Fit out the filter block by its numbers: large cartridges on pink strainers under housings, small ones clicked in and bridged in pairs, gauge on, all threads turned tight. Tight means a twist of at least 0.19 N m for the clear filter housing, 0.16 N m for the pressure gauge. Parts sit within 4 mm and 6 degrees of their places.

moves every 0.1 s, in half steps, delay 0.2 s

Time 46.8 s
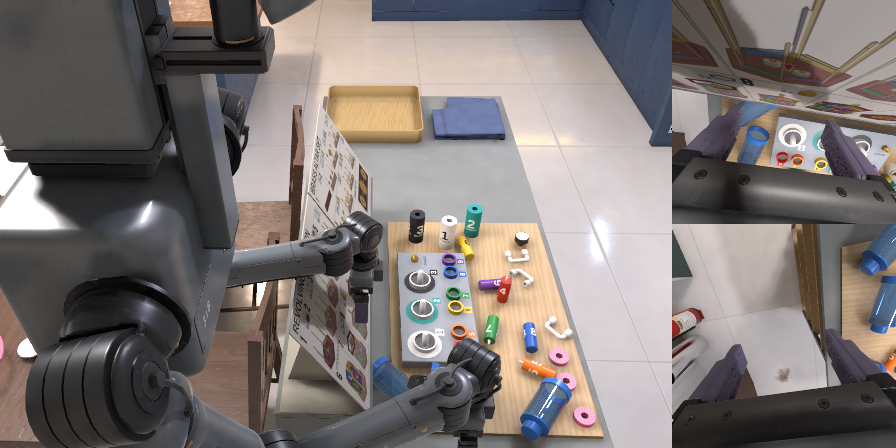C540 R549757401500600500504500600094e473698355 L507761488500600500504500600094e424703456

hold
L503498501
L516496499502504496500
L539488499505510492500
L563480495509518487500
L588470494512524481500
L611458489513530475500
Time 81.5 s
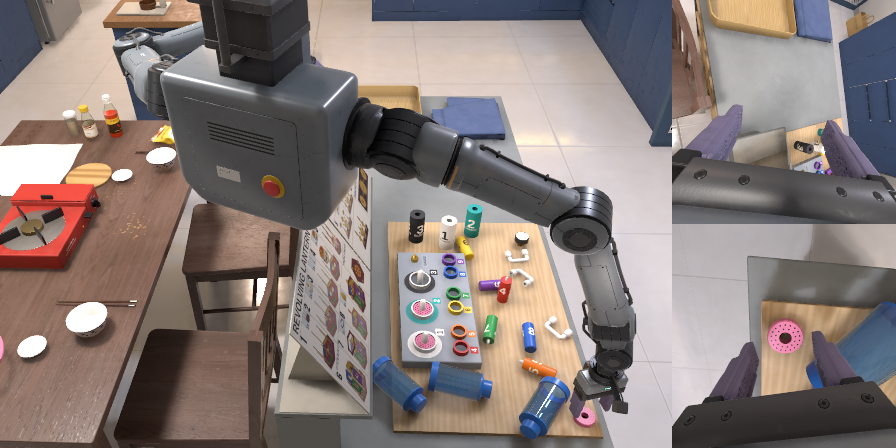C540 R636813450500600499402500478064e601673456 L476712663554576535583457466094e372662606

R502522499
R500508500
hold
R500500500
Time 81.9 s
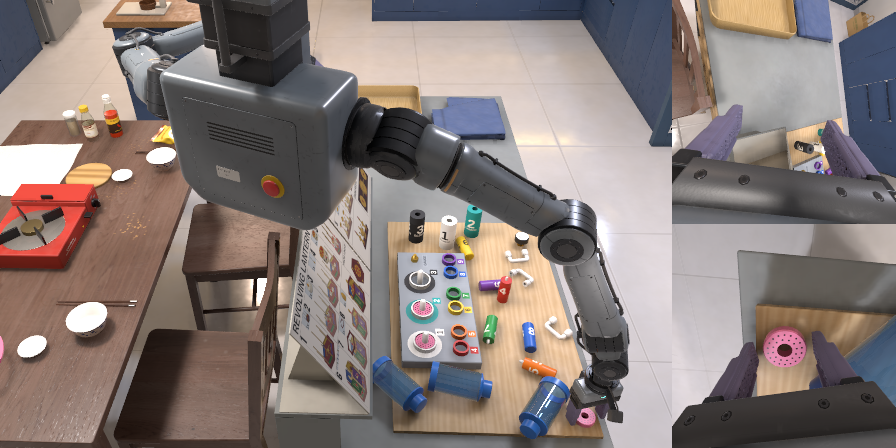C540 R636820450500600500402500478064e598683459 L476712663554576535583457466094e372662606

hold
hold
R500500500500500500494
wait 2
R500474500
R500442500
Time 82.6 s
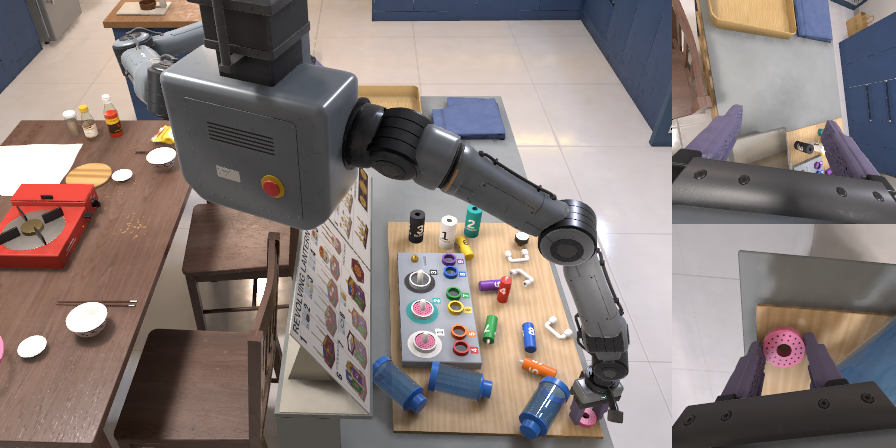C540 R636820450501600500402501478048e598683459 L476712663554576535583457466094e372662606

R501410502498502501500
R492394510499504503500
R475396528501508502500
R458408546501512502500
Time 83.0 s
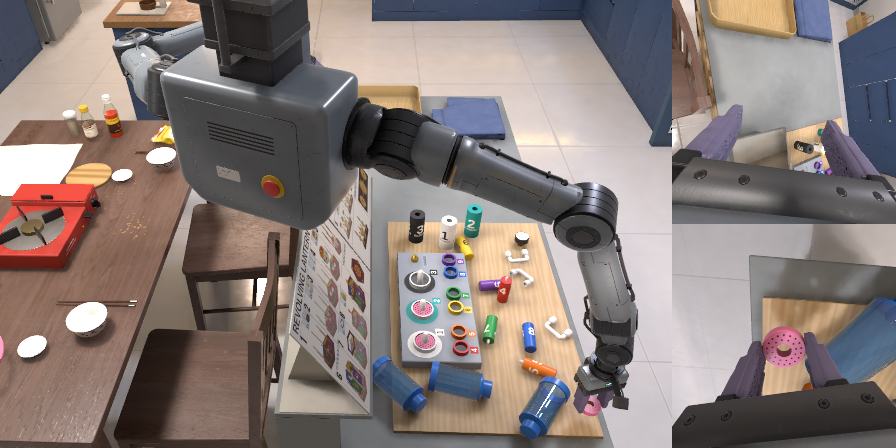C540 R636805451501600500402501479048e602669454 L476712663554576535583457466094e372662606

R442442570501512502500
R430474587501510502500
R423492596500510500500
R423496596500510500500
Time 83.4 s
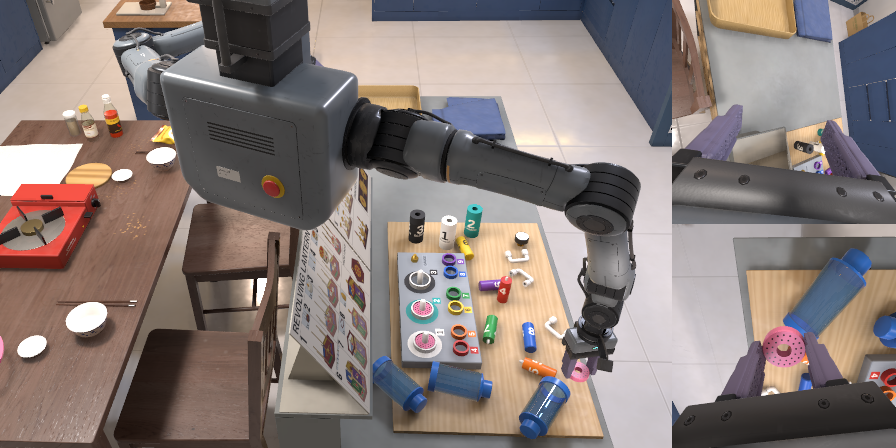C540 R626789463501600500401501487048e600651443 L476712663554576535583457466094e372662606

R422496594500510500500
R422496594500508500500
R425496595501508502500
R424496593501508502500
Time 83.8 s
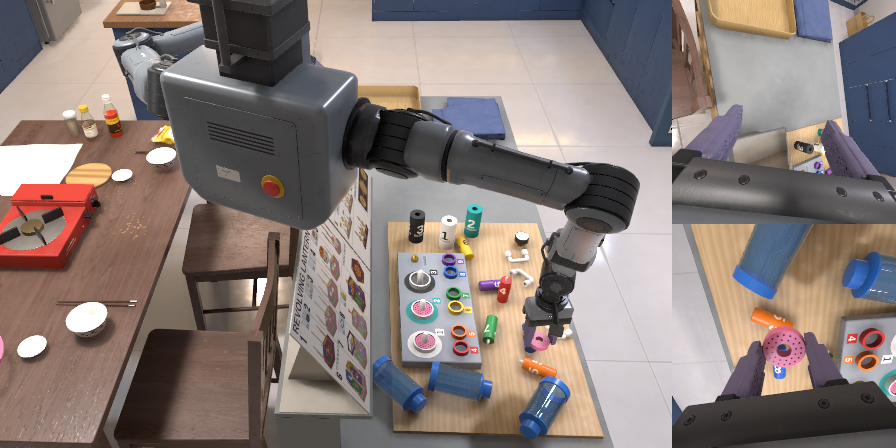C540 R609788484501600500400501495048e601652445 L476712663554576535583457466094e372662606

R424496593500506500500
R424496593500504500500e515536564
R424496593498504501500e514538574
R425494595500504500500
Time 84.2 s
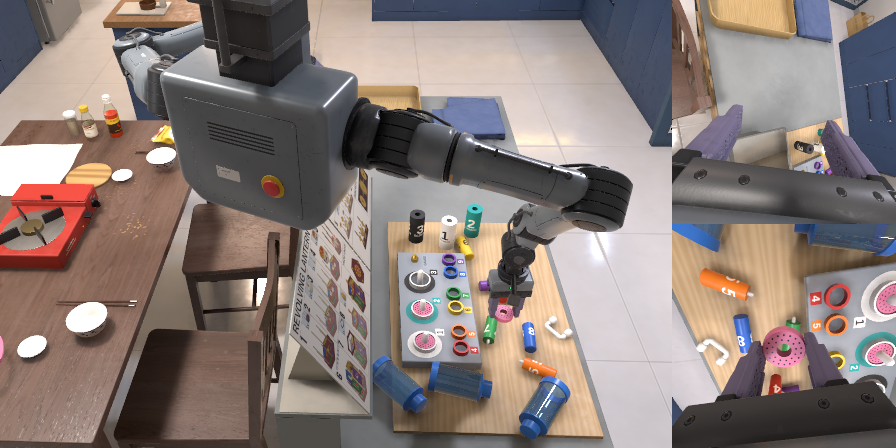C540 R592787504501600501400501500048e604660453 L476712663554576535583457466094e372662606

R423496591500504500500
R424496593
R425496595500502500500
R422496594e484540605
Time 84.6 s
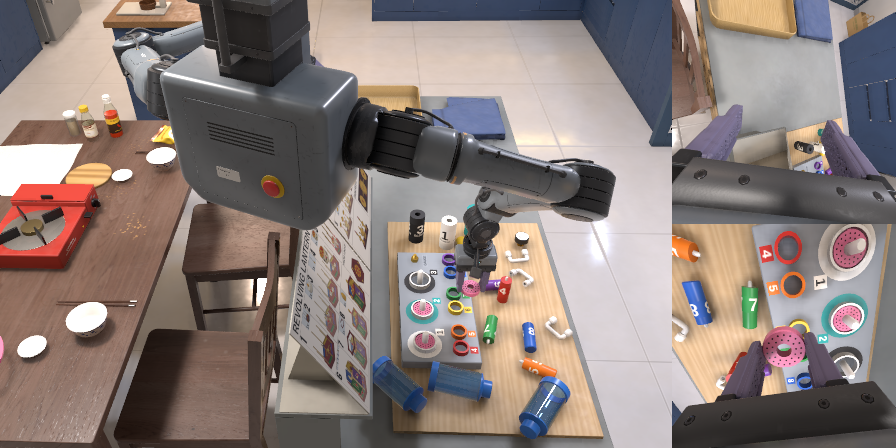C540 R575786525501600501400501503048e605669471 L476712663554576536583457466094e372662606

R424498593500502500500e474536609
R427504591e466536604
R438530575
R456554554
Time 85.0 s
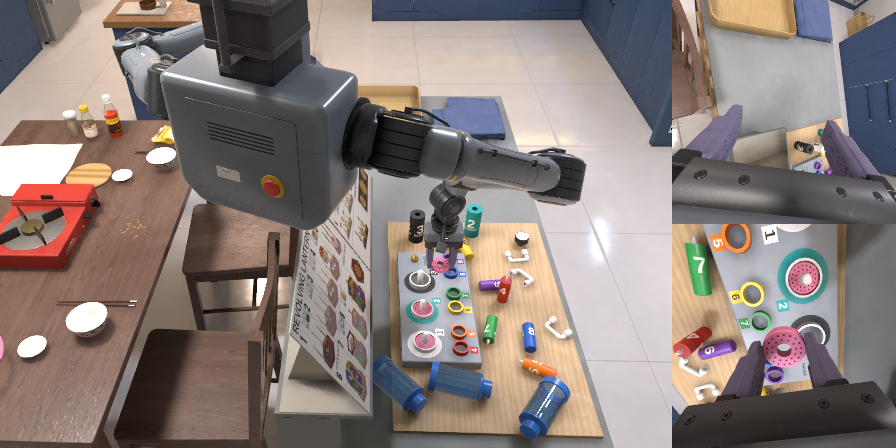C540 R559785545501600501400501504048e602678493 L476712663554576536583457466094e372662606

R477560527
R492550510
R500528500
hold
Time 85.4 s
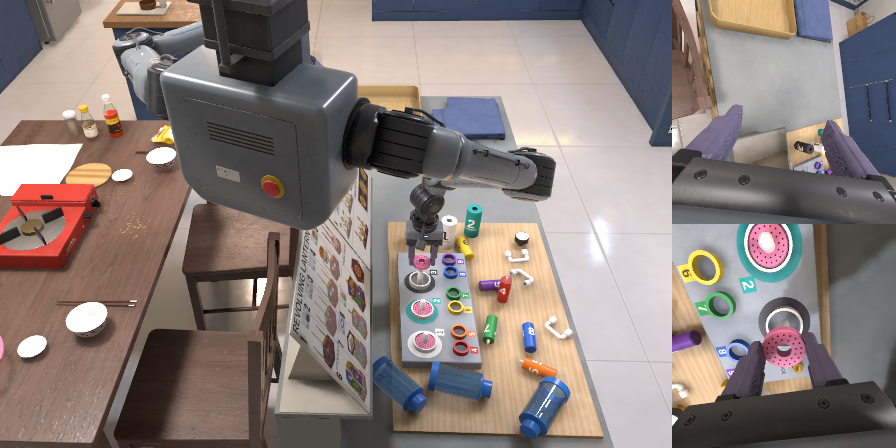C540 R550796555501600500400501504048e593687508 L476712663554576536583457466094e372662606

hold
hold
R500506500498500501500
R500512500
R500516500
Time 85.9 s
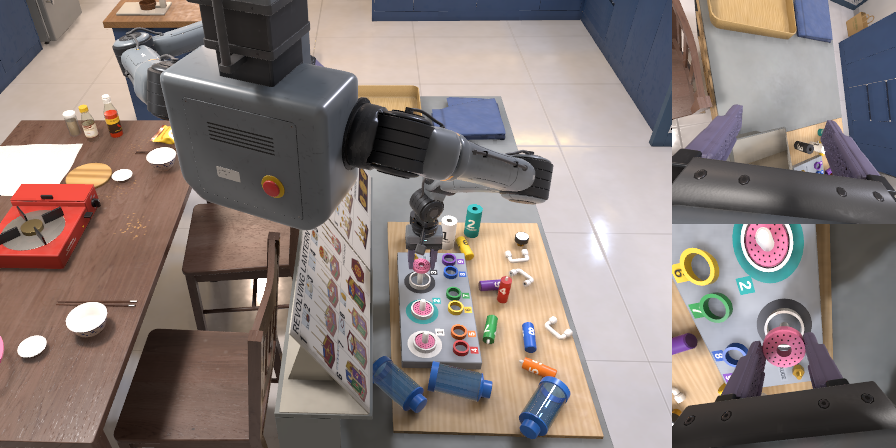C540 R550798555500600500400500504048e592689508 L476712663554576535583457466094e372662606

R501518497
R501528497
R500536500
R500540500e486514511
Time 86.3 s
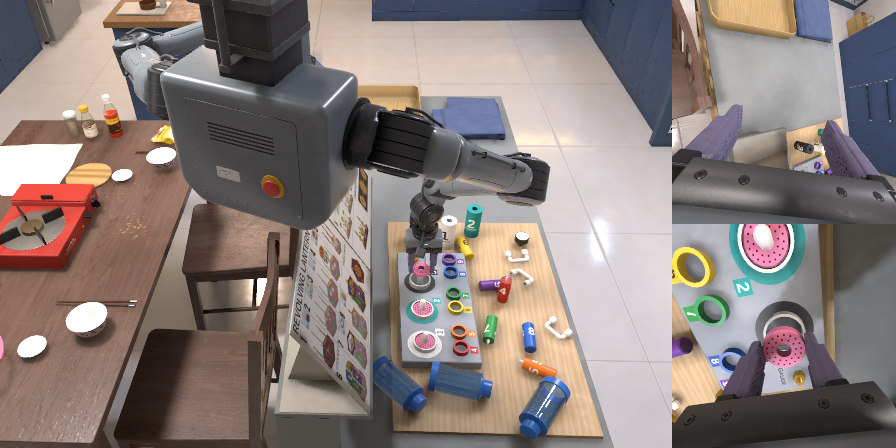C540 R550802555500600500400500504048e591691508 L476712663554576535583457466094e372662606

R500536500
R501520502
hold
hold
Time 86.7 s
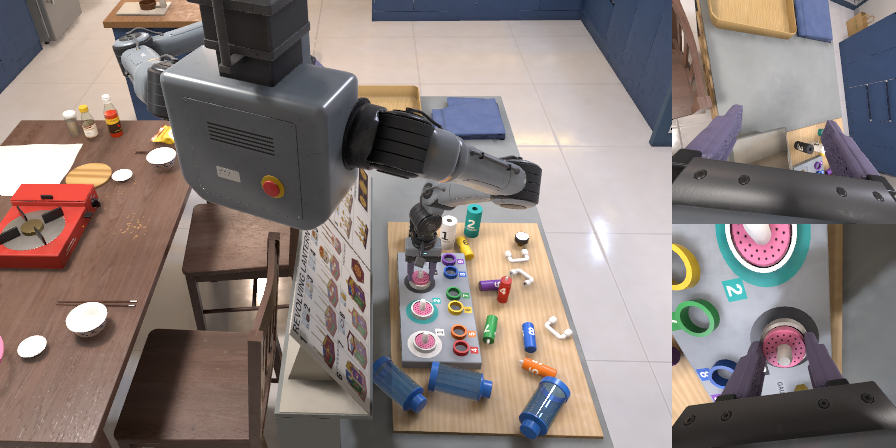C540 R550810555500600500400500504048e588694510 L476712663554576535583457466094e372662606

R500500500500500500511
hold
hold
hold
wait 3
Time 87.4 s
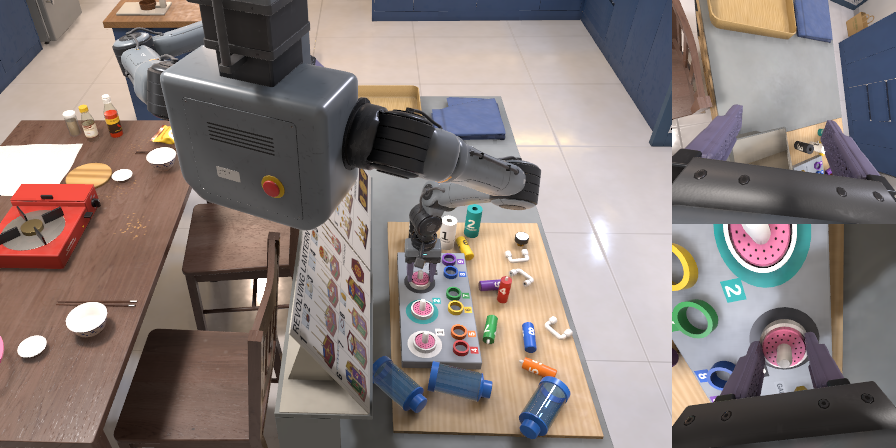C540 R550810555500600500400500504056e588694510 L476712663554576535583457466094e372662606

hold
R501474502
R502444506503500501503
R503422527507500500500
R504416547513500499500
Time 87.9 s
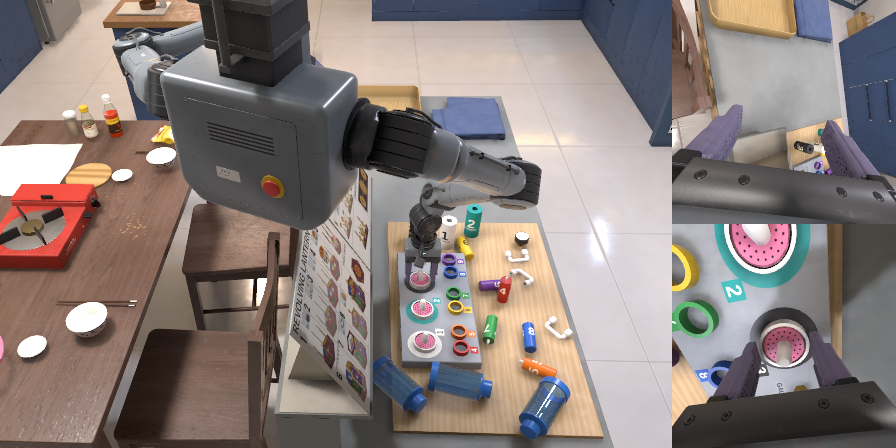C540 R550808555500600500400500504059e589693509 L476712663554576535583457466094e372662606

R504430581518500498500e511468517
R506450603519500500500e496478535
R506458614519500500500e488486541
R508458613519502500500e486486542
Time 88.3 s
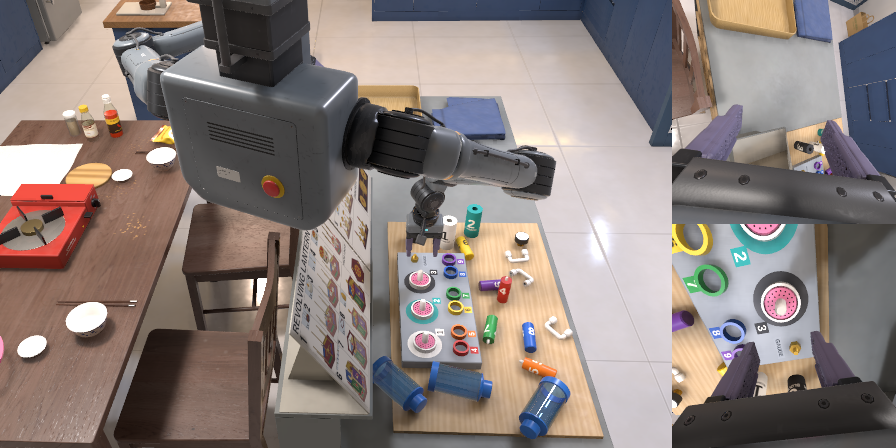C540 R551792566501600509400500504062e593686509 L476712663554576535583457466094e372662606

R508458613519502500500
R507464612519500500500
R506498596518500498500
R504534573515500498500
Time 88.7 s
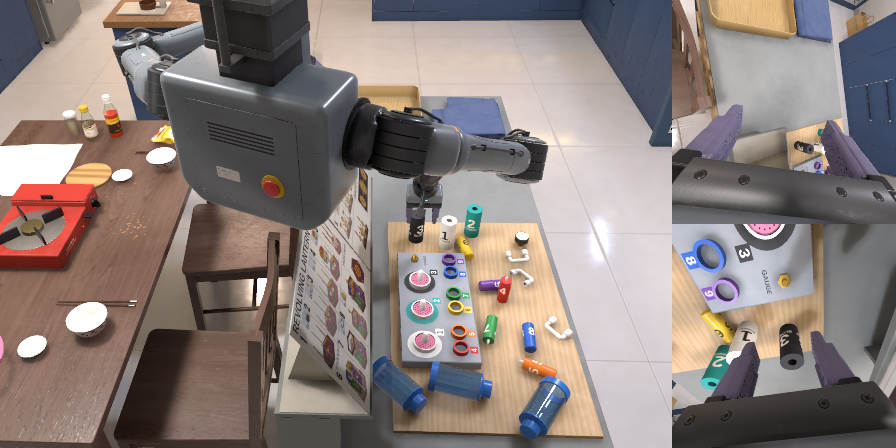C540 R553782591501597523400500505062e590683519 L476712663554576536583457466094e372662606

R501550542509500499500
R500546519504500500500
R503528505
hold
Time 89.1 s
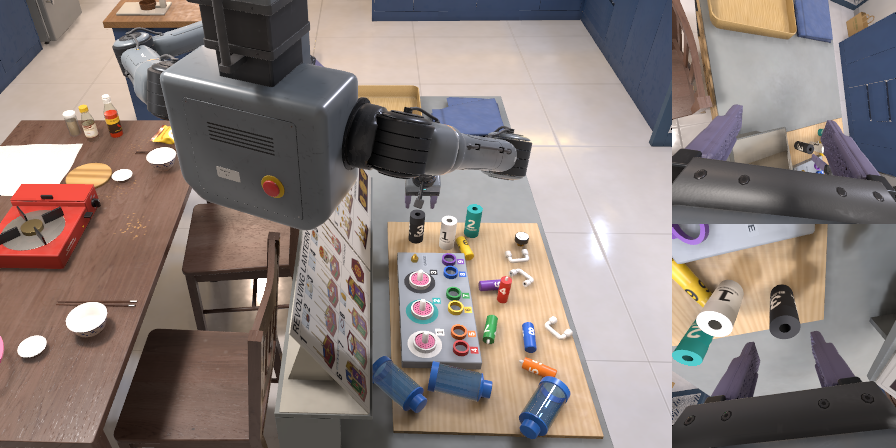C540 R553786608501594533400500505062e584686525 L476712663554576536583457466094e372662606

hold
hold
hold
hold
R496528505e486508509
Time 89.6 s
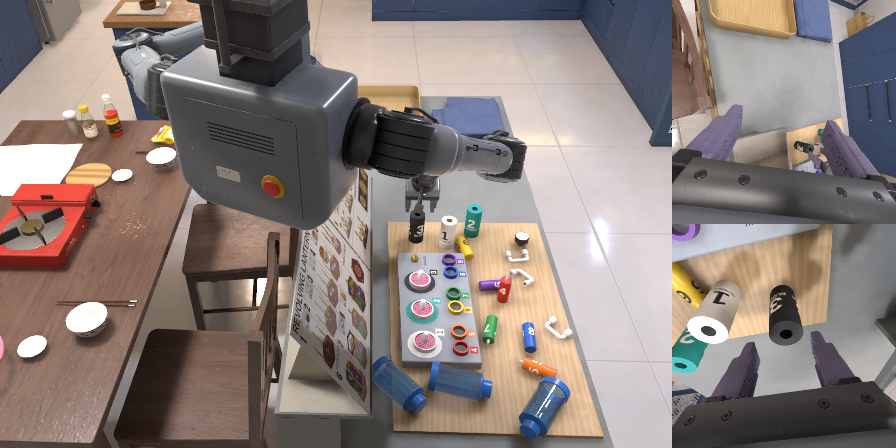C540 R554790608502594534400500505062e582688525 L476712663554576535583457466094e372662606

R494554509501498502500e472520515
R494560509
R498550508502500499478
R500530504
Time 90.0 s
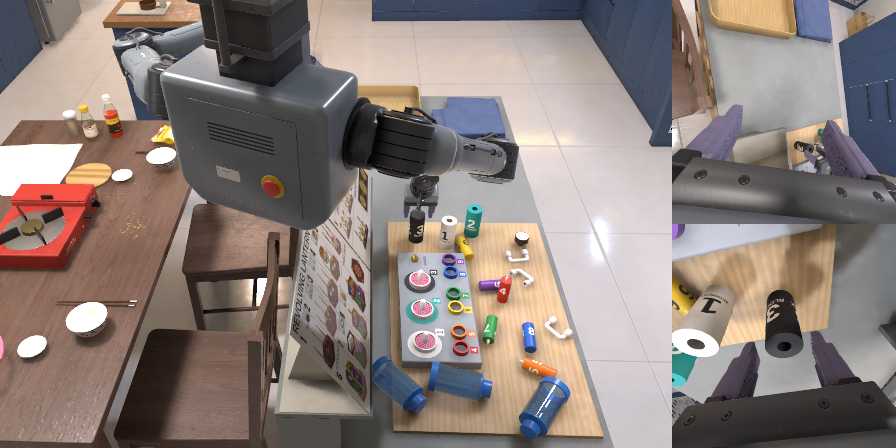C540 R553797610501594534400499504062e579690527 L476712663554576536583457466094e372662606

R499510503
R502502499
hold
hold
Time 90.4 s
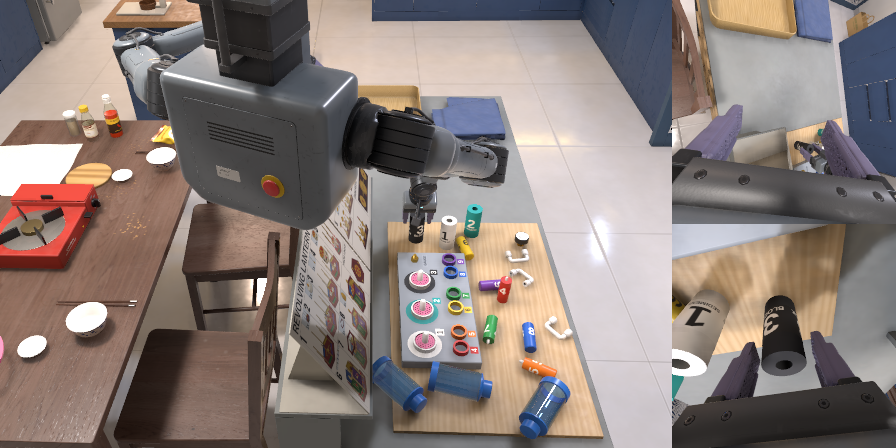C540 R553803611501594535400500504061e575694529 L476712663554576535583457466094e372662606

R500500500
hold
R500500500498500501493
R500500500498500501504
R500500500500500500500
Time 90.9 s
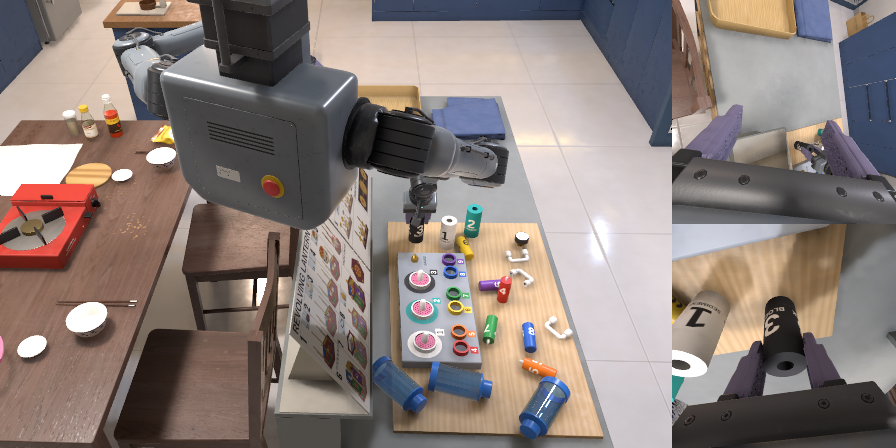C540 R553803610501594535400500504045e575694529 L476712663554576535583457466094e372662606

hold
R500496500
R500476500
R502450499
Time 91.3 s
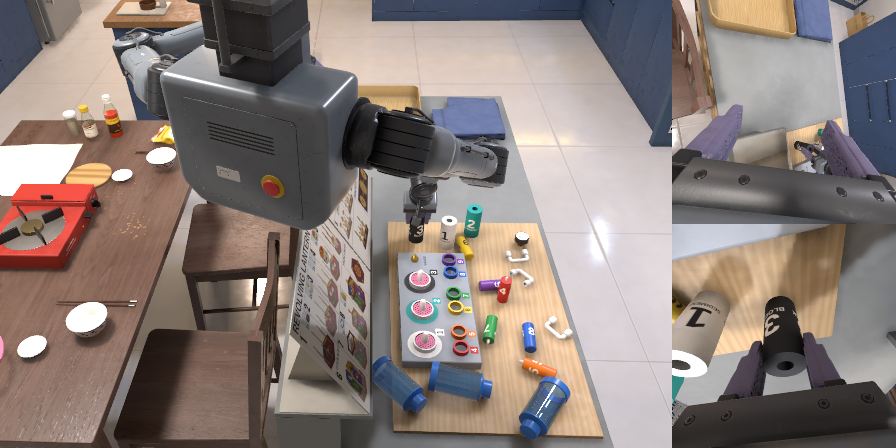C540 R553803610501594534400500504045e575694529 L476712663554576535583457466094e372662606

R501424490500504500500e543462485
R500410474500508500500e552458474
R499422442500510500500e557466455
R497444412498512501500
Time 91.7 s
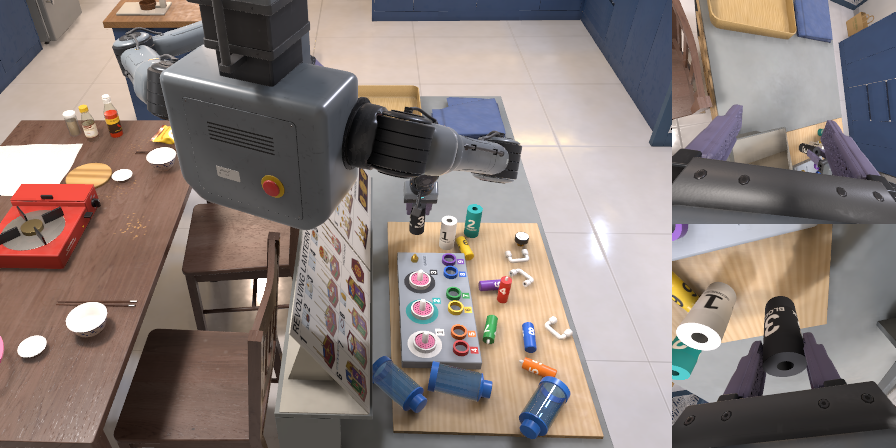C540 R553790609502594535400500506045e581689527 L476712663554576535583457466094e372662606

R495458399498512501500
R494464397500512500500
R495466394500512500500e537482432
R494468393498514501500e534480434
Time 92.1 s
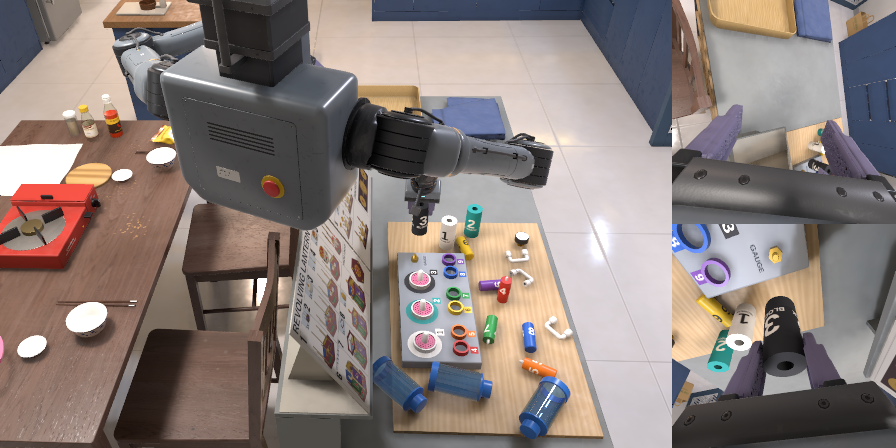C540 R552778590505594534401500515045e592684514 L476712663554576535583457466094e372662606

R495468394498514501500e528482432
R494478397500512500500e523486431
R497512417500510500500e512496445
R498544444500508500500
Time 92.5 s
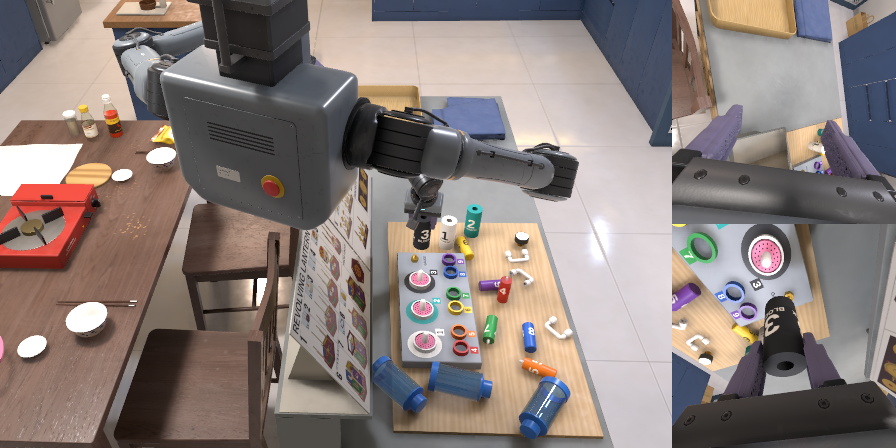C540 R551771567508594533403499525045e600680499 L476712663554576535583457466094e372662606

R497554473500506500500
R499546491
R500524500
R502506499
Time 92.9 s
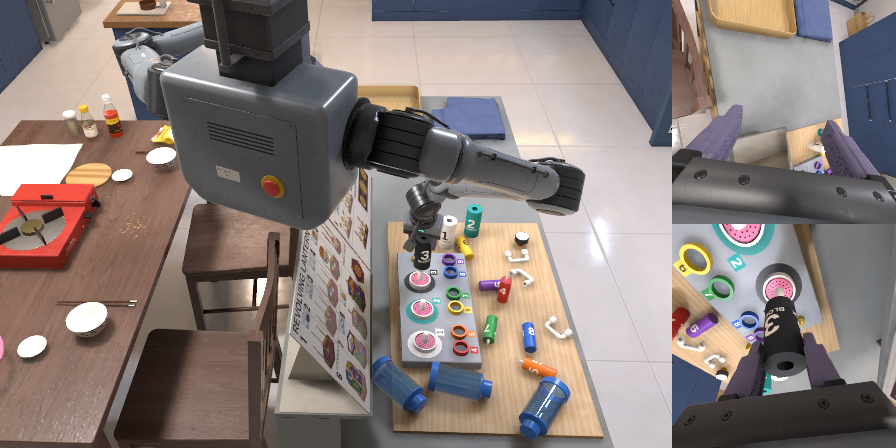C540 R550779556510594533405500530045e601682490 L476712663554576535583457466094e372662606

hold
hold
R500504500
R500510500
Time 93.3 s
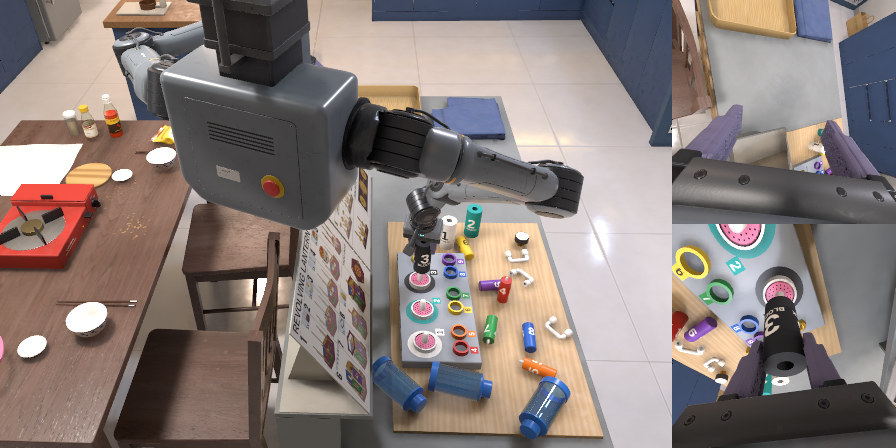C540 R551781556510594533405500530045e600683489 L476712663554576535583457466094e372662606

R500514500
R500516500
R500524500
R499532498
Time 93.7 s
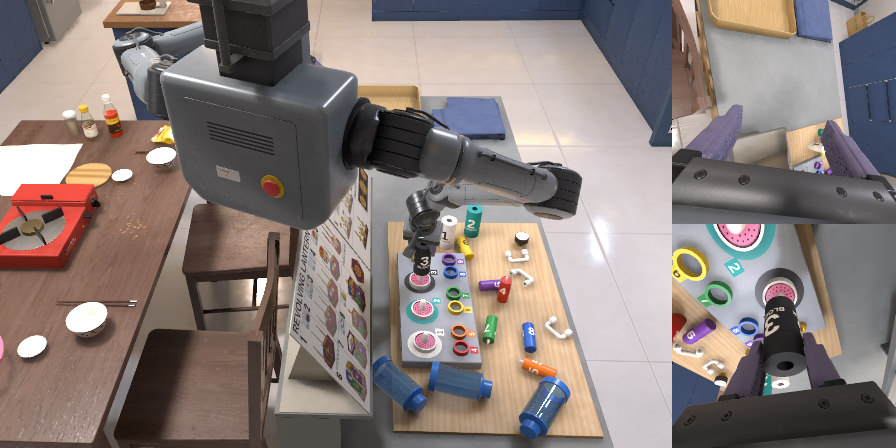C540 R551784556510594533405500530045e600684489 L476712663554576535583457466094e372662606

R500534500
R500530500
R500518500
hold
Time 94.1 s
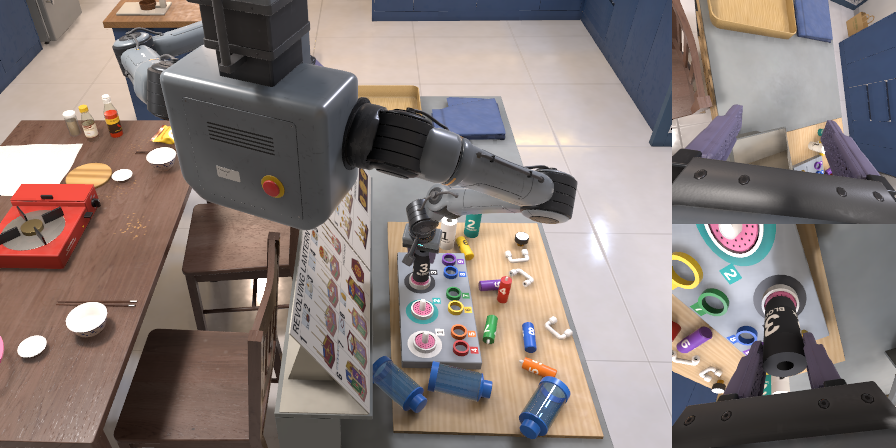C540 R550791556510594533405500530045e598686490 L476712663554576535583457466094e372662606

hold
R500500500498500501511
hold
R500500500500500500500
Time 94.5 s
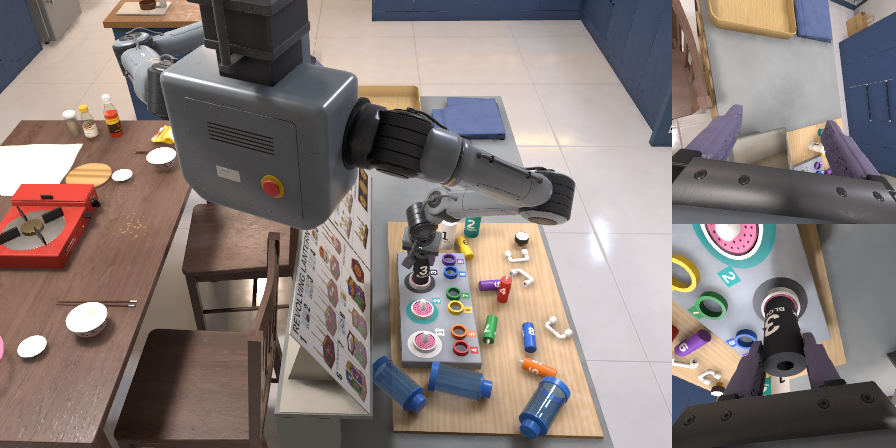C540 R550792556510594533405500530045e598688490 L476712663554576535583457466094e372662606

hold
hold
hold
hold
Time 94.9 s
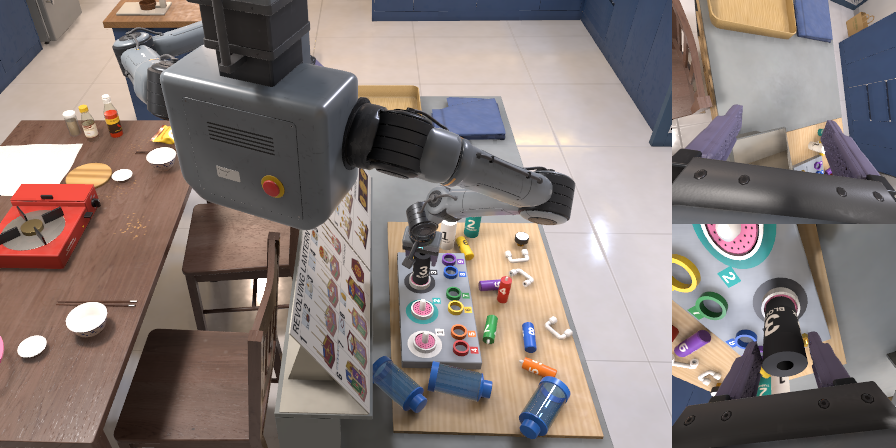C540 R551792556510594533405499530056e598688490 L476712663554576535583457466094e372662606

hold
R500476496
R497450492e515474493
R501424494500498500500e519464493
R507414503500494500506e516462495
R526436533499492498500e513470509
